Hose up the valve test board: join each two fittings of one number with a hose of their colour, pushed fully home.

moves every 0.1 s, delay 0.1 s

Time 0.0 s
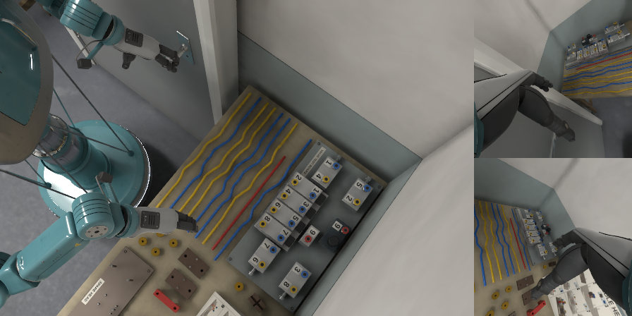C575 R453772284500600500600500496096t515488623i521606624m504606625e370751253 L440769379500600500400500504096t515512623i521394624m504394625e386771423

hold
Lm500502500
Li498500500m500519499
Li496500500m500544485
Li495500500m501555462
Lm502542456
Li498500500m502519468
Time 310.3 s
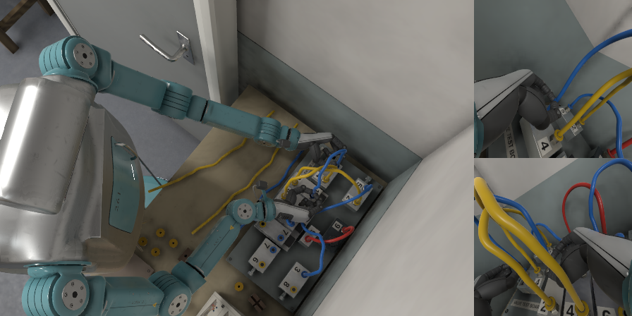C575 R546830313563539567573499432000t518539608i519556610m506545563e451801245 L564831332559523423421501439000t517461607i519446610m507455563e450798369

R499513494
hold
R499513494
hold
hold
R499509496 L500503502
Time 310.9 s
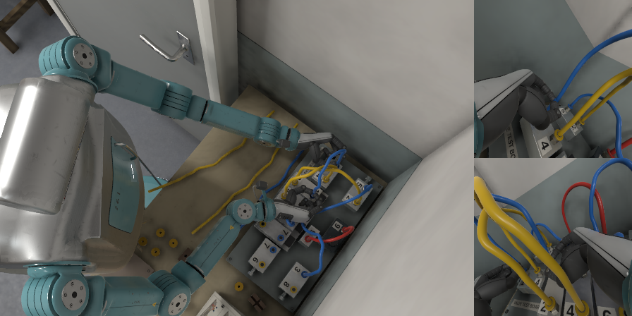C575 R546831313564538567573498432000t518539607i519556610m506545563e450801246 L564831332559523423421501439000t517461607i519446610m507455563e450798369

R499506499i507471473e500500499 L500502500
Rt504523482i505478481m500500503 L500501500t504477483i505522481m500500503
Rt501507494i501492492m500499506 Lt502493494i502507492m500501506
Rt500495500i499505497m500499510 Lt500505500i499494497m500499508
R498506498t500493499i499506498m500499509 Lt500507501i499492498m500500506
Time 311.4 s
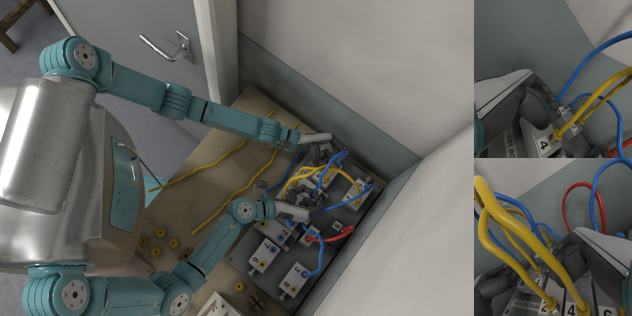C575 R546831314564539567573499431000t517538607i518556609m506544565e451801246 L564831332559524423421500439000t517461607i519446610m507456565e450799368

Rt500493500i499507499m500500507 Lt500508501i498493499m500500506
Rt500496500m499501504 Lt500504500m500501504
Rm499501503 Li500499500
R500502498i500502501 Li500501500
R503500500i500501501m500500501 L503496498
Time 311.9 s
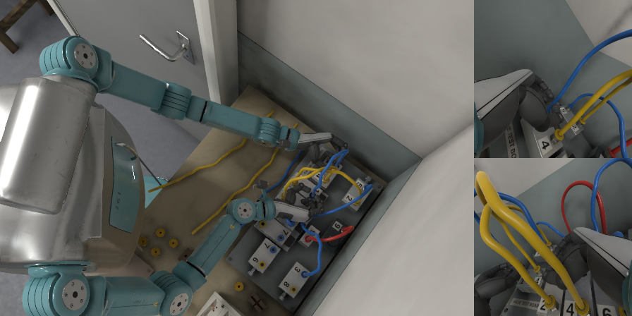C575 R546831314563540567573499431007t518532606i518563607m506544576e451801246 L564831332559525423421500439007t517468607i518437607m507456574e450799368

R505498501i500500501 L506492497
R504499500i500499500m500500499 L505493497t500499500
R502500500t500501500i500498500
Ri500498500m500500498
hold
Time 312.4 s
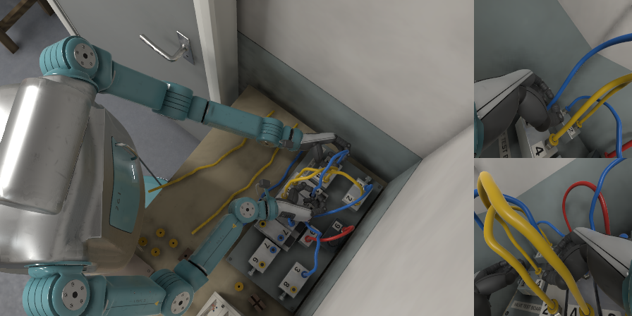C575 R547831314563539566573499431007t518532606i518563608m506544576e452800246 L565829331559524423421501439006t518468607i518438607m507456574e451798368

hold
hold
hold
R500499499
R500497499t500501500i500497500 Lt500498500i500502501
Rt500503500i501495500 Lt500496500i500505501
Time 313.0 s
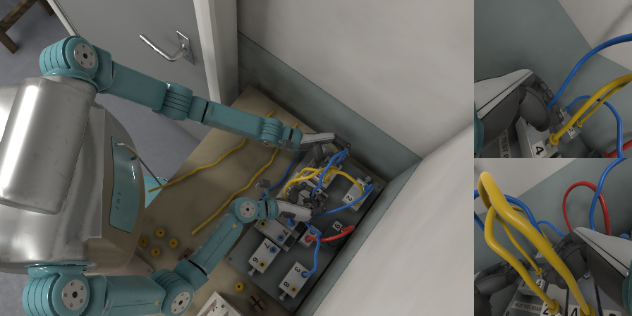C575 R547830314563539567573499431005t518533606i518562608m506544574e452800246 L565829331559524423421500439005t518468607i518438607m507456574e451798368

Ri501495500 Li501505500
Rt500503500i501494500 Lt500497500i501506500
Rt500503500i500495500 Li501506500
Ri500495499 Lt500498500
Rt500501500i501494499 Lt500502499i500501499
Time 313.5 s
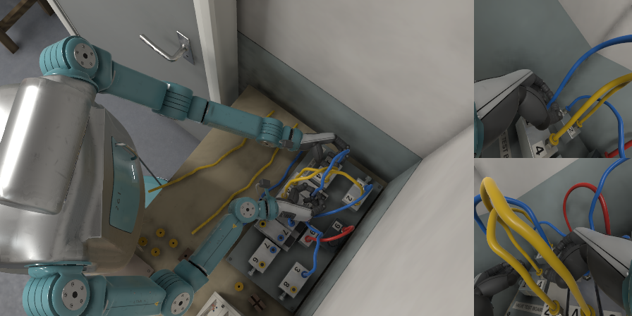C575 R547830314563539567573500431000t518536607i519556609m506544574e452800246 L565829331559524423421500439000t518464607i519444609m507456574e451798368

Rt501509494i502488493m500500498 L501501500t501491494i502510493m500500499
Rt503521486i505479484m500500497 Lt502485490i503516489m500500497
Rt504529477i506473474m500500497 Li503515491
Ri505474476m500500497 L500501500t501486493m500500497
R500505499t504527480i506474478m500500497 L499505500m500500497
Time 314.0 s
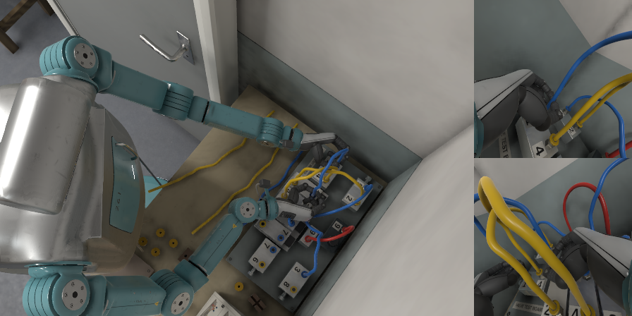C575 R547830314563539567573500431000t519537605i520553607m506544572e452800246 L565829331559525423421500439000t518464605i519446607m507456572e451798368

R500509499t503527481i506474479m500500497 L499510500t501485492m500500497
R499510498m500500497 L499510500t502484491i504516490m500500497
R500509498t503526482i506474480m500500497 Lt502481488i504518487m500500497
Rm500500497 L500509501t503478486i505521485m500500497
Rm500500497 Lt503476484i505522483m500500497
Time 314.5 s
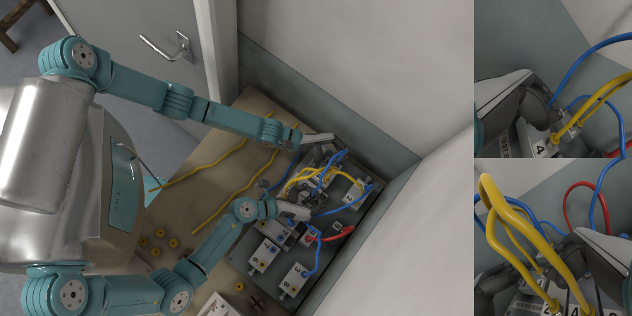C575 R547830314563538567573499432000t519538604i519553606m506544567e452800247 L565830331560524423421501439000t518464605i519447607m507456567e452797367

Rm500500497 Lt503474482i506524481m500500497
R500509497m500501498 L500509501t503473481i506525480m500499498
R501513497m500501498 L501513499m500499498
R503519496 L501518498
R502522496 L499521499
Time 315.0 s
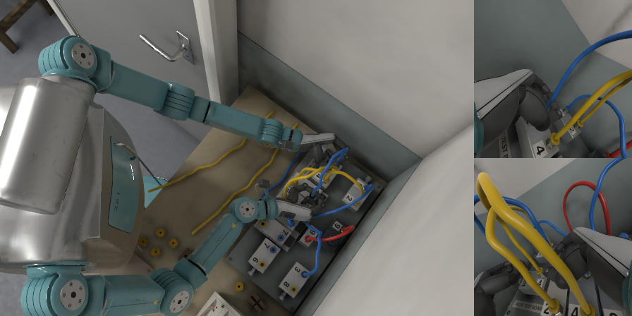C575 R547831314563538567573499432000t519538604i519553606m506544563e452800247 L566830331560523423421501439000t519462604i519446606m507455563e453796367

R502523495 L498523500
R502522494t503526484i506475482 L499521502t503474483
R502521492 L500518503
Li506525482
R502521493
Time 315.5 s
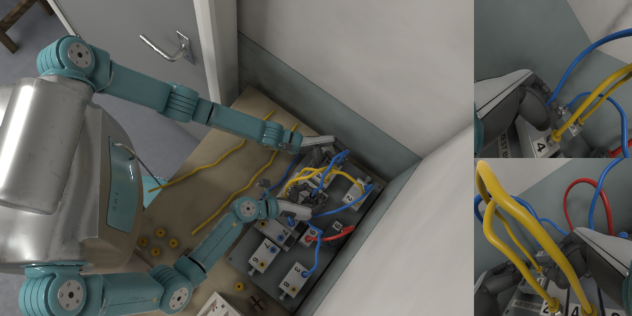C575 R548832315563539567573498432000t519538602i520553604m506545562e452800249 L566832330560523423421502439000t519462603i519446605m507455562e456793365

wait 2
R501520493
hold
R502522491 L498517503
R503523489
R501523489
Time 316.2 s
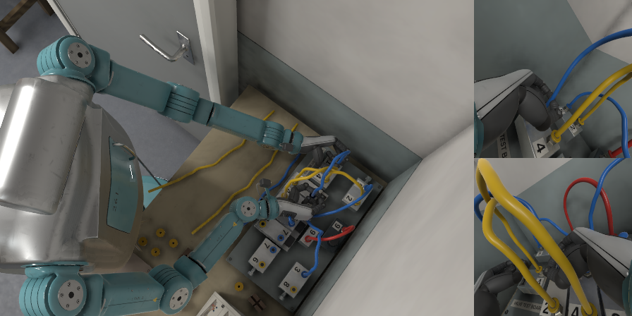C575 R548832315563539567573498432000t519538602i520553604m506545562e452800249 L566832330560523423421502439000t519462603i519446605m507455562e456793365

R504503500500500501500 L504504500500500501500
hold
hold
hold
hold
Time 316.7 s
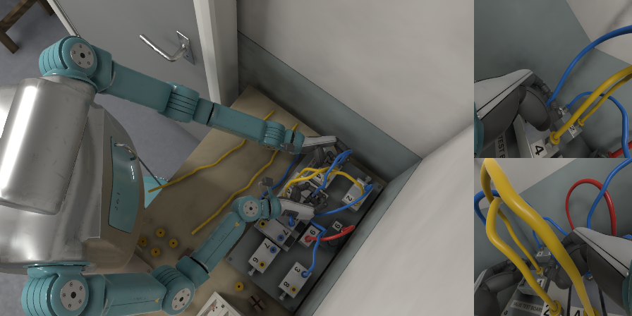C575 R549831315562542566574498432000t519538603i519553605m506545562e453800249 L567832330560524423421502439000t519462603i519447605m507455562e455794365

Rt503526483
hold
R501506498504501499500
R501504498505502498500t503526484
R501504498504502498500t502520489i504482488m500500502
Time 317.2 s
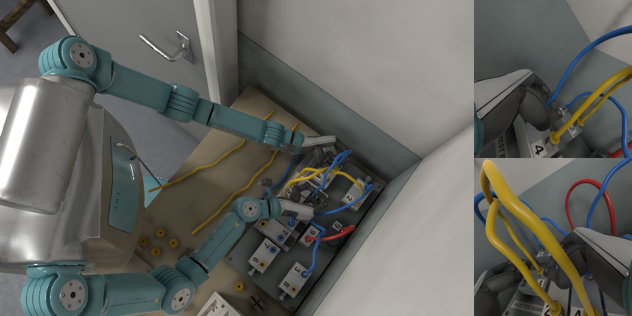C575 R549831315563540567574499432000t519538603i519553606m506545562e453800249 L567832330560523423421502439000t519462603i519447605m507455562e456794365

Rt500506498i501496497m500499507
R502505499502501500500t499496502i499507501m500500507
Rt499495503i499508502m500499509
Rt499494503i499509502
Ri499504501
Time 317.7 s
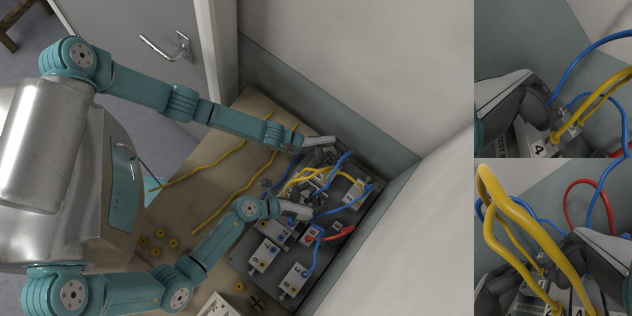C575 R549831315564538567572500431001t518535605i519558607m506544570e452800250 L567832330560523423421502439000t519462603i519447605m507455562e456794365

Rt500499500m500500502
R501503499i500499500
R499499497
R497496495
R498497496
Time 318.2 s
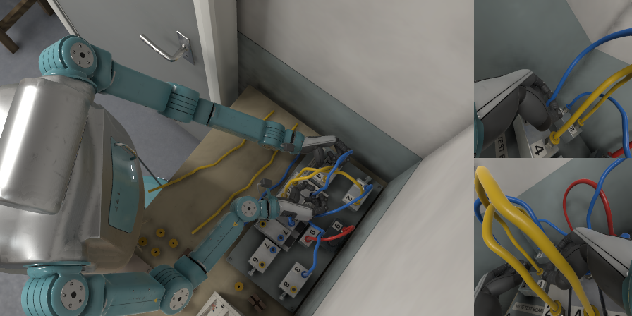C575 R548830314564538567572500431006t518532606i518562608m506543574e452800249 L567832330560523423421502439000t519462603i519447605m507455562e456794365

hold
R501501499
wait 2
R501501499
R500501499t500502500i500497500
Rt500504500i500495500
R501501499t500504500
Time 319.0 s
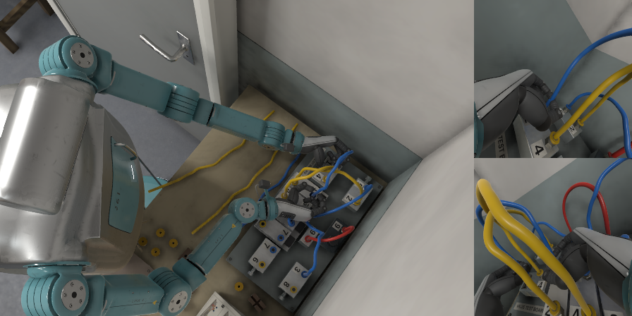C575 R547830314564537567572500431004t518533606i518561608m506543574e451801247 L567832330560523423421502439000t519462603i519447605m507455562e456794365

Rt500503500i501495500
Rt500502500i501495500
Ri501495500
Rt500498499i500499499
Rt501511493i502488492m500500498
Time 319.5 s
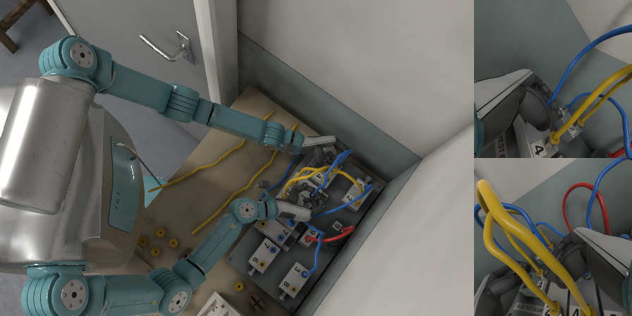C575 R547829314564537567572500431000t518535607i519556609m506543574e451801247 L567832330560523423421502439000t519462603i519447605m507455562e456794365

Rt503522485i505479484m500500497
Rt504529479i506474477m500500497
Rm500500497
R501506499t503527480i506475479m500500497
R501510499m500500497
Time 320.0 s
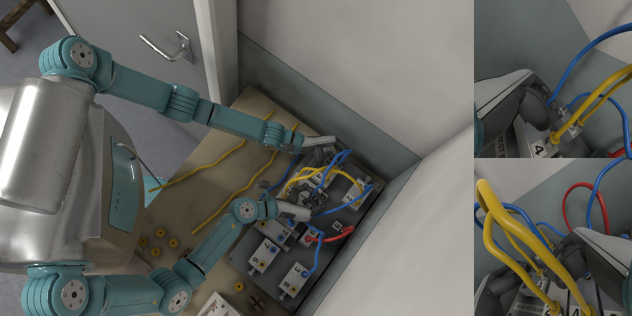C575 R547830314564537567572500431000t519537605i519554607m506543571e451801247 L567832330560523423421502439000t519462603i519447605m507455562e456794365

R500511499500500501500m500500497
R500510498500500501500i506475480m500500497
Rt503526481m500500497
Rm500500497
R501510497m500500497
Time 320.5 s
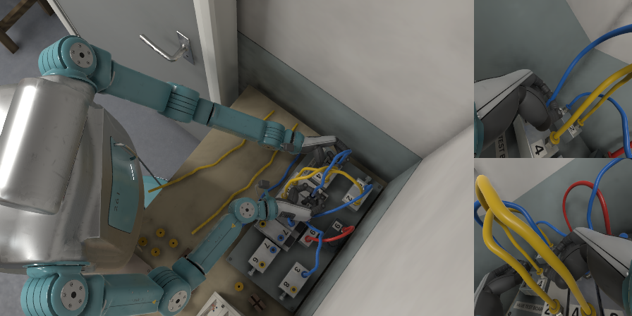C575 R547830314564537567573500431000t519538604i519554606m506544566e451801248 L567832330560523423421502439000t519462603i519447605m507455562e456793365

R502514497m500501498 L500508503
R503519497m500501498 L499509504499500502500
R502522497t503526482i506475481 L499510504499500503500
R501523497m500501499 Li506525481
R501522495 Lt503474482
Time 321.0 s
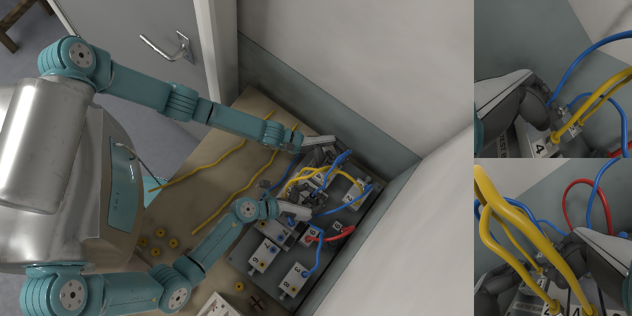C575 R548832315564537567573499431000t519538603i519554605m507544563e451801249 L566832330560523423421501439000t519462604i519446606m507455562e456794365

hold
R501517494
hold
hold
R500509495
R499502495e498502492
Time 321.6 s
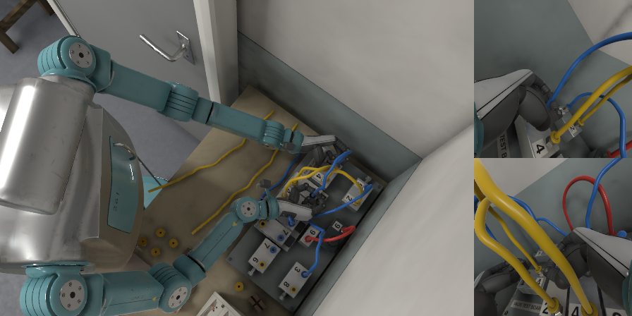C575 R548833315564538567573499431000t519538603i519554605m507545563e451801250 L566832330560523423421500439000t519462604i519446606m507455562e455794366

R499499496e499501492
R499498497
R500498498t503527481i506475480
Rt503527480i506474479
hold
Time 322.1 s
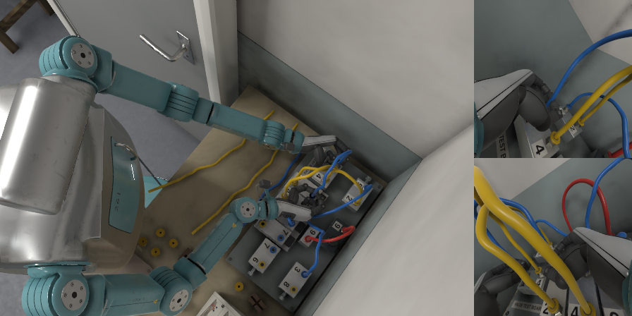C575 R548831314564538567572500431000t519537605i519554607m506545563e451801248 L567832330560523423421501439000t519463604i519447605m507455562e455794366

hold
R501502498 L499506503
R501503498 L499503503t503474483i506524482
Rt502520488i504481487m500500502 L499502503t502481489i504517489m500500503
Rt500505497i501497496m500499507 L500503503t500496500i501501498m500501506
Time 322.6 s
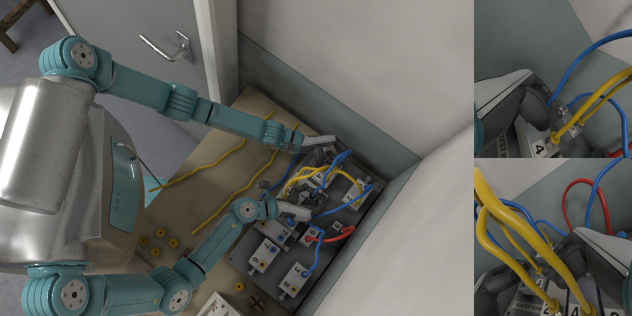C575 R548831314564537567573500431000t519537605i519554607m506545563e451801248 L566832330559524423421500439000t519463604i519447606m507455562e454795366

Rt499493501i499510500m500499509 Lt499507503i499489501m499501510
R500503498t498491502i498512501m500499508 Lt499509504i498487502
Rt499489503i498512501m500500506 Lt498510503i497487502m500500506
Rt499495501i499505501m500500504 Lt499505500i499495501m500500502
Rt500499500i500501500 Lt500501499m500500501
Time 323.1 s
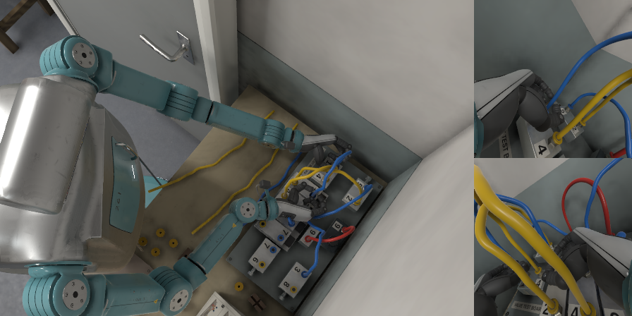C575 R548832314564538567572500431010t517529607i518565608m506543574e451801248 L566832331559524423421500439011t518471608i518435608m506456573e454795367

R499501497i500499500m499501501 L499500501t500499499i500501500
R494498492i500499500 L495497506500499500500i500501500
R489494487 L490493511500497500500
R487488485 L487488514500497500500
R489480485m500500499 L487487514500497500500
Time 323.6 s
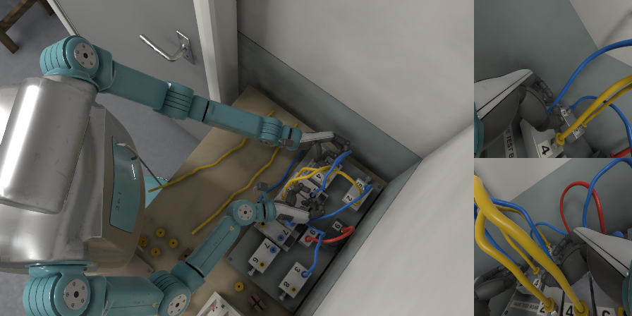C575 R545831312564538567572500431012t518528607i517566608m506544576e449802244 L564831334561524424422499437012t517472607i517434608m506456574e450799368

R493468487e500497478 L489491509
R496457490m501499497e507493481 L491496504
R499452497m501500498e511491487 L492500503
R501448501m500500499e514490492 L492501505
R501447501e515489495 L490501505500501500500
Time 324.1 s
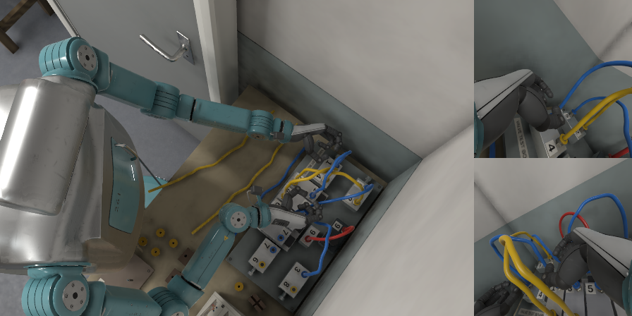C575 R542814307564537567572501431011t517528607i517566608m506543574e450801236 L559827338563524426424499435012t517472607i517434608m506456574e441804371

R500452500e514489498 L488500505
R500461500e512490500 L485500507
R500470500e510492500 L484500508
R500484501 L489501505
R500495500
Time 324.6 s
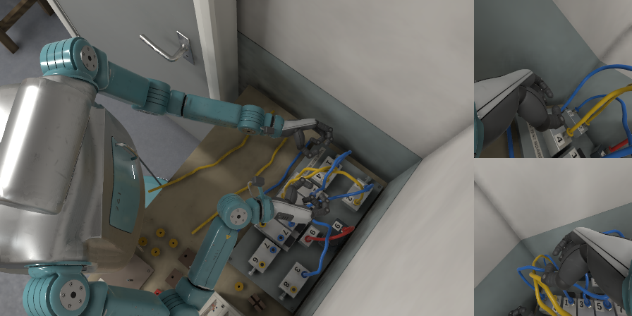C575 R542791308564537567572500431012t517528607i517566608m506544574e457795234 L552827342562524426423499436012t517472607i517434608m506456574e434807375

hold
hold
B499500500
B492502499
R500500500 B478506497
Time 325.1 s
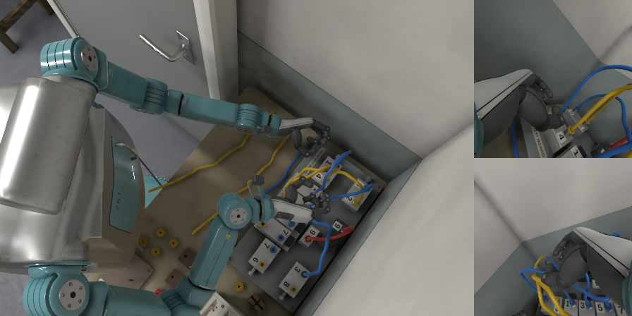C575 R542790308564537567572501431012t517528607i517566608m506544574e457795234 L551827342562524425423499436012t517472607i517434608m506456574e432808375

B463510496
B453512495
B448513494
B448513494
B454512495
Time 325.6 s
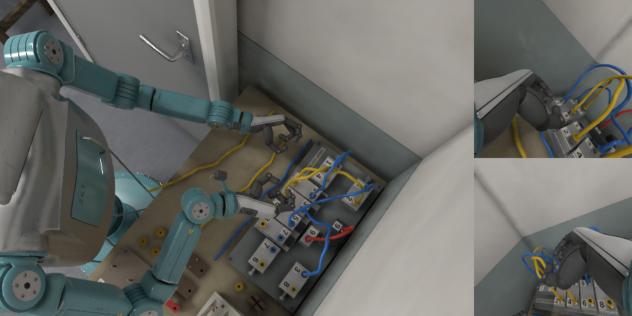C575 R519789310565537566571500430012t517528607i517566608m506544574e436795238 L529827344561524424422499437012t517472607i517434608m506456574e413808379

B465509496
B480505497
hold
hold
hold
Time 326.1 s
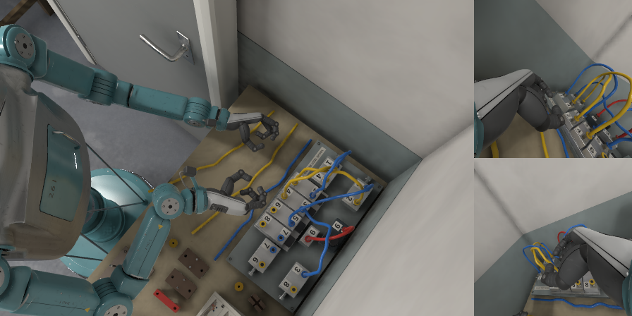C575 R505789312566537565570500429012t517528607i517566608m506544574e418795241 L516827346560524424421500438012t517472607i517434608m506456574e398808382

hold
hold
hold
hold
R496510500500494502500 L499492493504502506500
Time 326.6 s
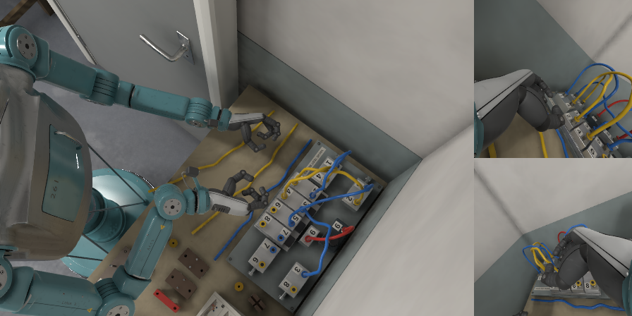C575 R506789312566537565570500429012t517528607i517566608m506544574e419795241 L516827346560524424421499438012t517472607i517434608m506456574e399808382

R491521500501488503500 L498485485509504512500
R490526498501485504500 L497481482512505515500
R490525499501485505500 L497481482512505515500e517491508
R491523500501486507500 L497481484513505514500e525485517
R491522500501487507500 L498483485515505513500e530480519
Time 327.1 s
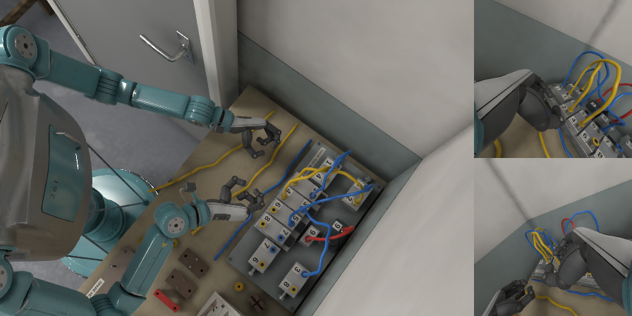C575 R501800312548540578584507446012t517528607i517566608m506544574e415795232 L514820338546549426418492443012t517472607i517434608m506456574e402806382

R491521499500487507500 L498483484516505512500e532478512
R491521499499488508500 L498483484516505511500e531478503
R491520499499489509500 L498483484516506510500e531475500
R491520500498491509500t500498500i500501500 L498484484517507508500t500501500i500499500e531474497
R491520500497492509500 L498484485518507506500e527475492
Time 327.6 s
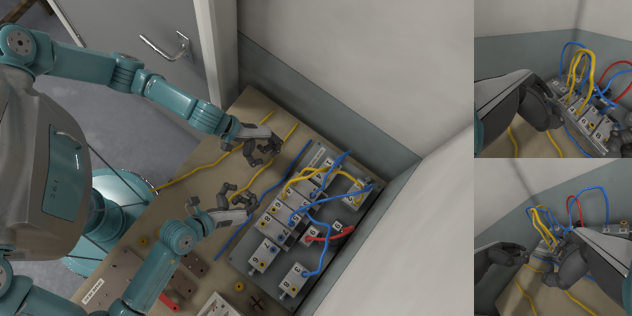C575 R495811312524545586592519465012t517528607i517566608m506544574e416790223 L512812330528576441415492449012t517472607i517434608m506456574e418795387

R491519499496493509500t500497500i500503500 L498484484518508505500t500503500i500497500
R491518500494494510500 L498484484517509504500
R491518500493496510500t499498500i499502500 L498485484516510502500t500503500
R492517501491497509500t499498500i499502500 L499486486516512500500t499503500i499498500
R492516501490499508500t499497500i499502500e510493505 L498487486515513499500i499498500
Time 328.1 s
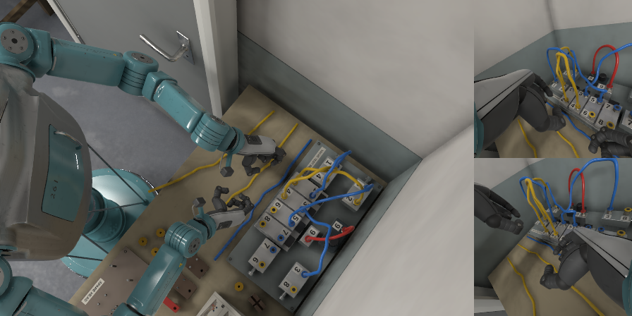C575 R490822312506556583590532471016t517525607i517569608m506544574e420785221 L511805323515592465408501462017t517475607i517431608m506456574e430783381

R492514501489500507500t500497500i500503500 L498488487514514499500t499503500i499497500
R492514501488501507500 L498489487512515499500t500502500
R493513501487501506500t500497500i500503500 L498490489511516498500t500503500i500497500
R494512502486502505500 L499491490510517498500
R494511502485502504500t499496500i499503500 L499493491509518498500t500504500i500497500
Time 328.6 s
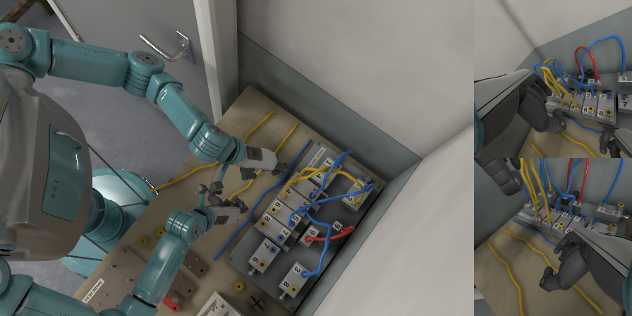C575 R485830312499572569586536463022t517521607i517573608m506544574e425782225 L510799317512598484401510490023t516479607i517427608m506456574e435776377

R494511502485503504500t499498500 L499493492507518498500t500502500
R495510502484503503500t499497500i499503500 L499494493506518499500t499503500i499497499
R495510503484503502500t500498500i500503500 L499494493506518500500
R496509502483502501500t500497501i500503500e511495525 L499496494505519501500t499503501i499497501
R495509502483502501500e510494526 L499497495505519501500
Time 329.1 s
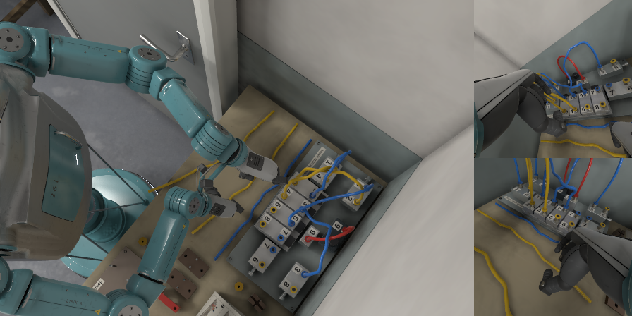C575 R483836312497589546581529450028t516517607i516577608m506544574e430782236 L509796313510599494404511524028t516483607i516423607m506456574e437771378

R496508503483502500500t499497502i499503502 L500497496504519501500t500503503i499497503
R496508503482502500500t499497504i499503504 L500498495503519502500t500504504i500497504
R497507503482502500500 L500499496503519503500t500503503i500498503
R498507503482502499500 L500501496503519504500
R497510502484501499500 L500503497502517504500
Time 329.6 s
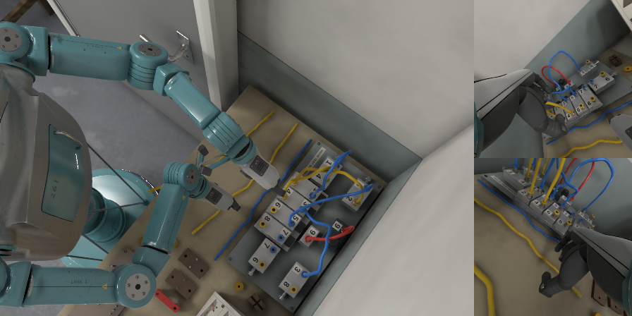C575 R481841312498599516579511440034t515513611i515581612m506544574e434780251 L509795311504600498418505557035t515488611i515419612m506456574e439767378

R497511502487501498500 L500505498501514504500
R498507501492501499500 L500504498501508502500
L500501499
hold
L500500500500500500500
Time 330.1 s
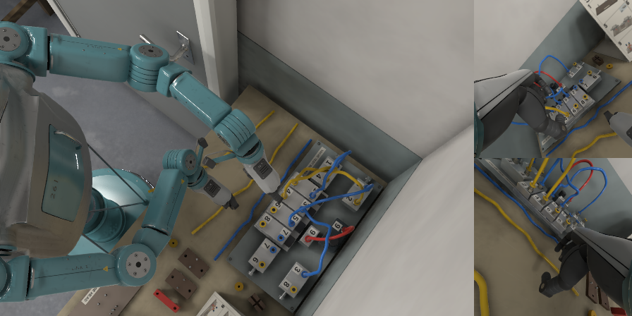C575 R480844312500600500578500438034t515513611i515581612m506544574e433780262 L508796310500600500428500570035t515488611i515419612m506456574e441764376

hold
R500502500
R501509500
R501516500
R500517500
R500515500
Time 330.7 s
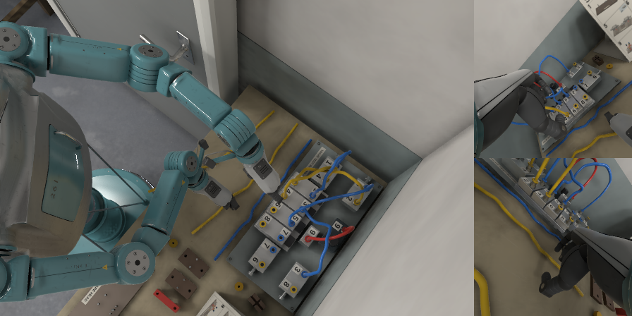C575 R480849312500600500579500438034t515513611i515581612m506544574e432782263 L508796310500600500428500570035t515488611i515419612m506456574e441764376

R499511500
R497507502
R488503509e499501505
R479501517
R474500521 L500500501
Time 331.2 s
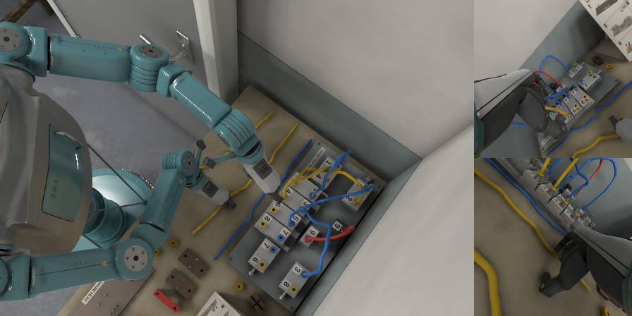C575 R477853315500600500579500438035t515513611i515581612m506544574e430783265 L508797310500600500428500570035t515488611i515419612m506456574e441764376

R475499518
R485491505
R497484489
R505482473
R506485463e510493461
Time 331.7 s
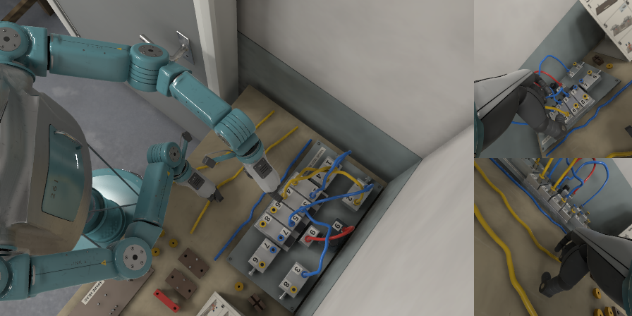C575 R469848317500600500579500438034t515513611i515581612m506544574e429784266 L508796311500600500428500570035t515488611i515419612m506456574e441764376

R507489457e508492456
R508492453500501500500e504493455
R507495452e500493456
R507496454
R507498458
